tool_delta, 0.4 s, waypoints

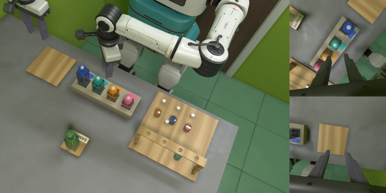R -290 820 666, 0 100 0, -90 0 44, 47. L -28 836 538, -1 100 -1, -31 0 95, 37. Base. Camera 1008, 11 88 46, 99 -13 0

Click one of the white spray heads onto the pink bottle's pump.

R500500500500500500500 L417457537499499500491 B500500500
